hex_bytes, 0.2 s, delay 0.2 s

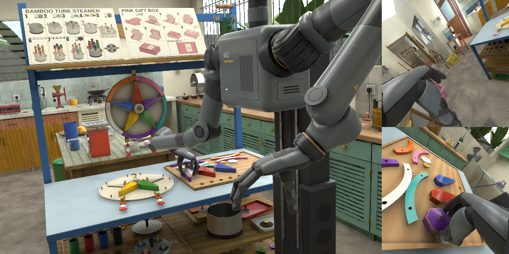R -49 528 1670, -1 100 0, 100 1 -2, 42, tips 17 17 124, 26 76 125, 6 75 124, -13 40 62. L 134 298 694, -20 98 2, 98 20 -9, 96, tips 17 13 122, 29 -106 123, 6 -107 125, -18 -107 121. Base. Camera 1381, -1 18 98, 100 7 0

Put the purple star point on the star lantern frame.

7FF8007A7800800800B8580C8107FC80080080080080080080080D7EA800800800800800800000800800800800800800800800800800800800800800800
